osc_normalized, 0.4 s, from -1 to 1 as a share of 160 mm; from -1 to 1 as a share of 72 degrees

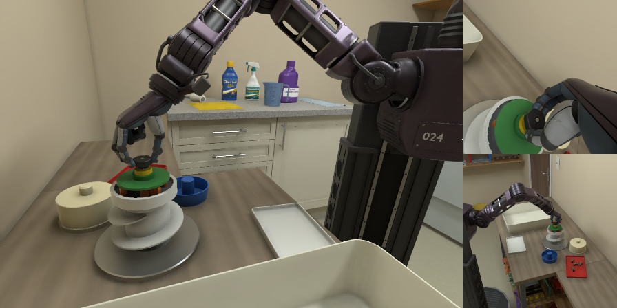R 314 -587 981, -1 0 -100, 60 -80 -1, 25, tips 12 20 104, 21 58 105, 5 58 105, -8 34 48, -18 34 44. Base. Camera 680 -365 1139, -93 -16 -34, -18 98 4

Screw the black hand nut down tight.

[0.001, -0.001, 0.005, 0.000, 0.005, -0.573, 0.74, 0.007, -0.002, 0.001, 0.001, 0.001, 0.005, -0.001, 0.012, 0.006, 0.000, 0.000, 0.000, 0.000, 0.000, 0.000, 0.000, 0.000, 0.000]
